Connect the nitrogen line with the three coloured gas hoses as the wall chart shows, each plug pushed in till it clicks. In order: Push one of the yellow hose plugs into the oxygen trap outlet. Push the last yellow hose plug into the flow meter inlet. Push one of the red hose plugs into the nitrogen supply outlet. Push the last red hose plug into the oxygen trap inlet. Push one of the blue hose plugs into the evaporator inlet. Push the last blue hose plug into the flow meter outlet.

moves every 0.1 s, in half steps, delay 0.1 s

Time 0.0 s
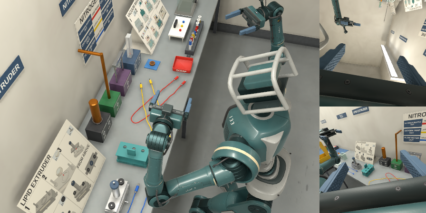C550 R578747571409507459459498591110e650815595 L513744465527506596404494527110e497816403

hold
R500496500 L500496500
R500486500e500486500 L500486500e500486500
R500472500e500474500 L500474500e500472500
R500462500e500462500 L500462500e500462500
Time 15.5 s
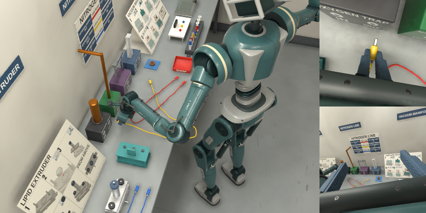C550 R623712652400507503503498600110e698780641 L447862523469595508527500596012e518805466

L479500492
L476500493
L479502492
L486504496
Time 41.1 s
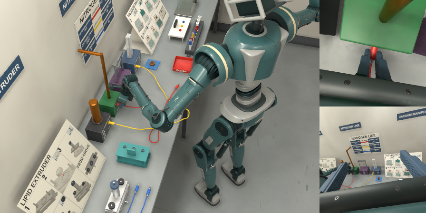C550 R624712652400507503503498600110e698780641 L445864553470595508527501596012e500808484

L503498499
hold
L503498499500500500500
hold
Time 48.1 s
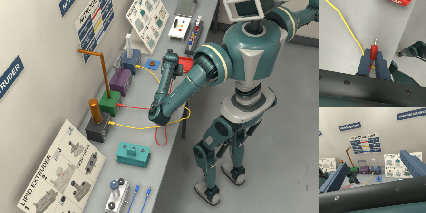C550 R623712652400507503503498600110e698780641 L511846584502595532600500494012e498813494

L440498416500464500500
L445502424500468500500
L452502435500472500500
L457502442498476499500e507430444
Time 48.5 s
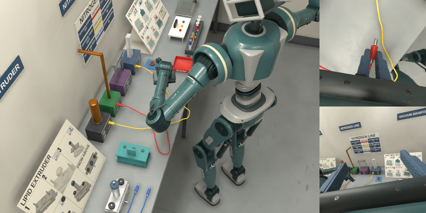C550 R623712652400507503503498600110e698780641 L499846567494594532598500519012e497794474

L455502441498476499500e539474446
L452504435500474500500e570512444
L447504428499470502500
L441502419499466502500
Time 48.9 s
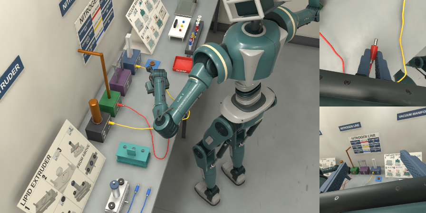C550 R623712652400507503503498600110e698780641 L487846551487595530591499541012e510792463

L434504411497462501500
L433504405497462501500e584532475
L433502405499462502500e579538488
L433504408499462502500e564542501
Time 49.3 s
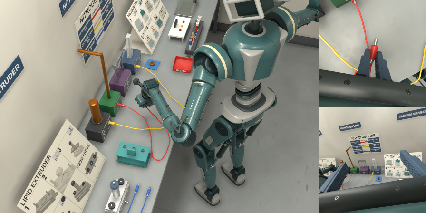C550 R623712652400507503503498600110e698780641 L474847533480595526578500562012e528798457

L435506409497462501500e546538508
L435508413498462499500
L435512420500462500500
L434522434500462500500
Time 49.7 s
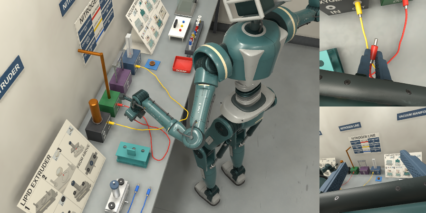C550 R623712652400507503503498600110e698780641 L460849513474595519557500582012e534803458

L436534451499462502500
L438546471499464502500
L446552489500470500500
L461544500500478500500
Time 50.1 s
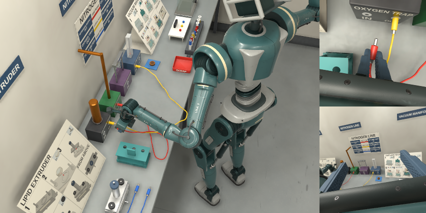C550 R623712652400507503503498600110e698780641 L447858506470595511533500594012e529808462

L475530504499486502500
L488514505499492502500
L496504502500498500500
hold
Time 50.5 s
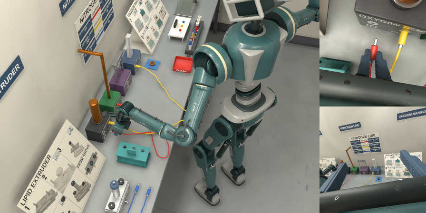C550 R623712652400507503503498600110e698780641 L443862507469595508526500597012e526809465

hold
L489500496
L477502491
L477502491
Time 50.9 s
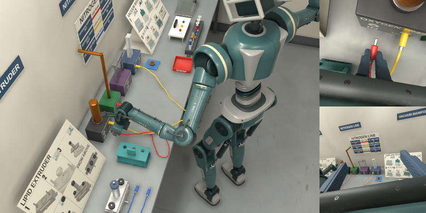C550 R623712652400507503503498600110e698780641 L441862506469595509526500596012e524809465

L481502493
L485504498
L487506502
L489506503
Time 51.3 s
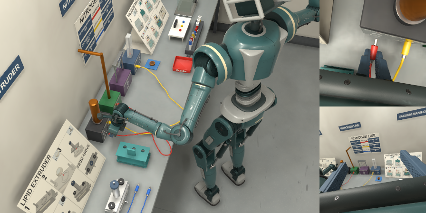C550 R623712652400507503503498600110e698780641 L437864505469595508526500596012e521809467

L489504503
L490502501
L492502502
hold
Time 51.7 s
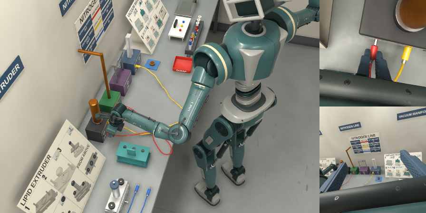C550 R623712652400507503503498600110e698780641 L435864505469595508526500597012e520809468

L496500502
hold
hold
L489500503
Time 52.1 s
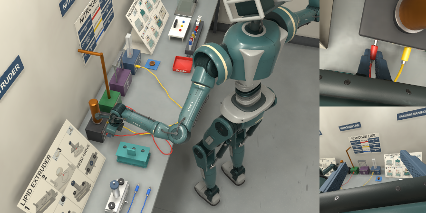C550 R623712652400507503503498600110e698780641 L435864505469595508526500597012e519809468

L478500506
L470500508501500505500
L466498510502500508500
L463498511
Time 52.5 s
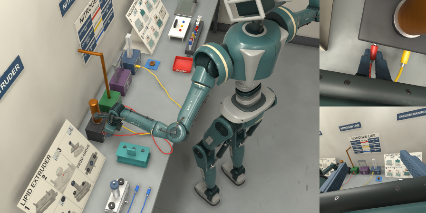C550 R624712652400507503503498600110e698780641 L433864506470595508526500596012e517809469

L463498511504498509500
L470498508502500508500
L471498506502502508500
L479498504
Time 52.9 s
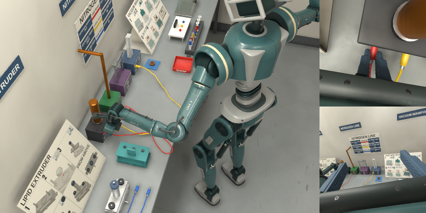C550 R624712652400507503503498600110e698780641 L432864506470595508526500596012e516809469

L489498503501500505500
L497498501501500503500
L503498499500500500500
L504498500
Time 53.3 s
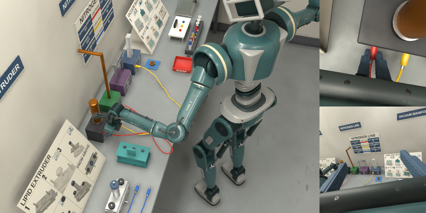C550 R623712652400507503503498600110e698780641 L432864506469595508527500596012e517809469

hold
hold
L504498500500500500514
hold
hold
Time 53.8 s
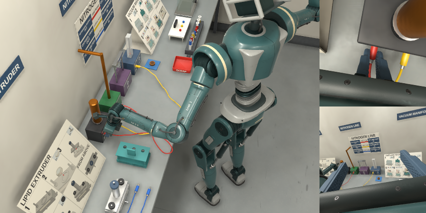C550 R623712652400507503503498600110e698780641 L433864506469595508526500596023e518809469

hold
L504490498501502498522
L509472493501504498500
L516454481503512499500
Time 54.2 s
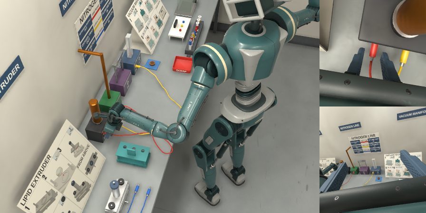C550 R623712652400507503503498600110e698780641 L434861505470595509528500596044e519808467

L522444466504522498500
L526448455504530498500
L529458447504536498500
L532468442505536496500
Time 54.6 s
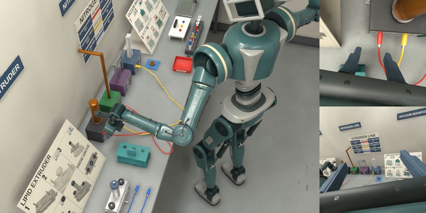C550 R623712652400507503503498600110e698780641 L440850496474595519548496588048e525803461

L534474439506536494500
L532480438504536493500
L532484438503538495500
L534488439503538495500e513498494
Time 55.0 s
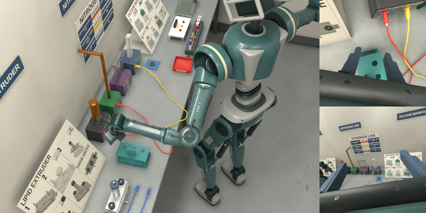C550 R623712652400507503503498600110e698780641 L447845483485595528570490571048e530799457

L535490437503536495500e509500496
L536496438501536494500
L538504439500538496500
L538512439499538497500
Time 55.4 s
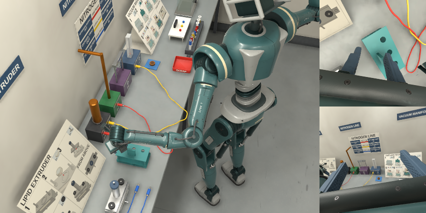C550 R623712652400507503503498600110e698780641 L455844469497594533587486548048e532798455

L543520439499538497500
L547522439498538499500
L552520438497538501500
L556516436496536502500e529498494
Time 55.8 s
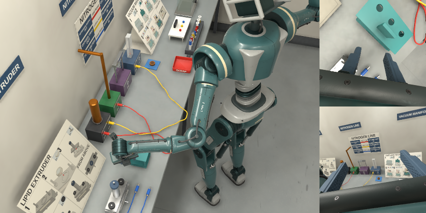C550 R623712652400507503503498600110e698780641 L466848455507595532597485521048e536795453

L558514432497536505500e534506497
L557518427498536508500
L553524425497536510500
L546530430496536511500e523502500
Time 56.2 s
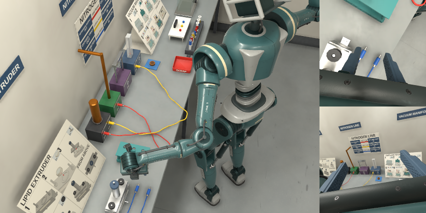C550 R623712652400507503503498600110e698780641 L478852439510596527599491494048e543795451

L537542441497534512500e514518508
L524544456500528512500e505518507
L513536473499518509500
L505522487500510504500
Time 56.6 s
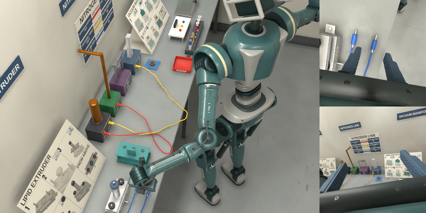C550 R623712652400507503503498600110e698780641 L484861429507596525596500473048e545798453

L503508495499504502500
hold
hold
L500514504500500500476
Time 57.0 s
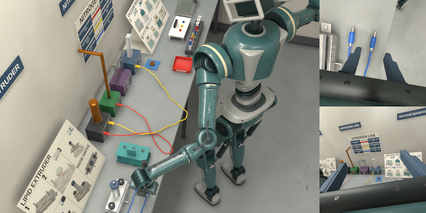C550 R623712652400507503503498600110e698780641 L485862429507597525596500472048e545798453

L501528510
L502538513
L504542514
L503536511
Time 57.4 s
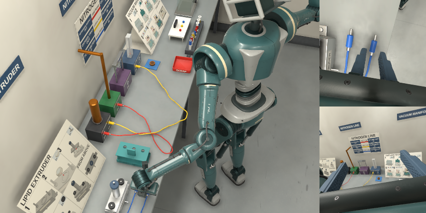C550 R623712652400507503503498600110e698780641 L485870431507597525596500472024e545802455

L502528508500502500500
L501524505
L502520504
L502512504
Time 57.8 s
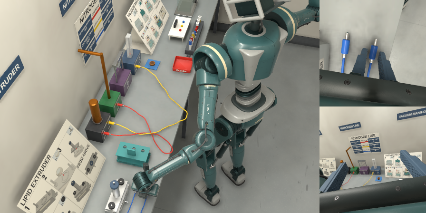C550 R623712652400507503503498600110e698780641 L486875432507597525596500471024e544804456

hold
hold
L502504501500498500496
hold
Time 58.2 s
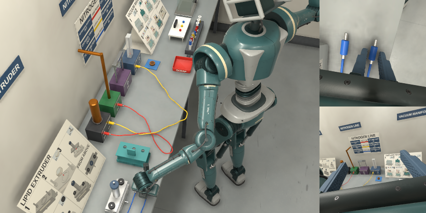C550 R623712652400507503503498600110e698780641 L486875432507597524596500472020e545804456

L498504503500500500480
hold
hold
hold
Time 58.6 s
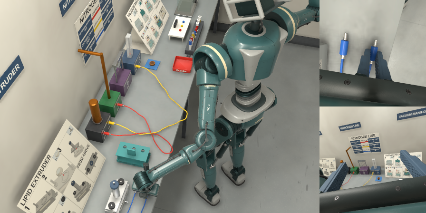C550 R623712652400507503503498600110e698780641 L486875433507597524596500472012e545804456

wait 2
L498484503503498499500
L494460510503496499500
L486434524502488501500
L481418540503482502500
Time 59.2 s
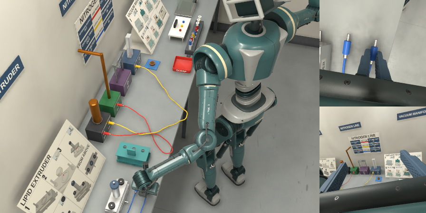C550 R623712652400507503503498600110e698780641 L485869434507597525597500474012e547802455

L476414553503476502500
L472414560504472500500
L471416562504472500500
L470416563505472503500
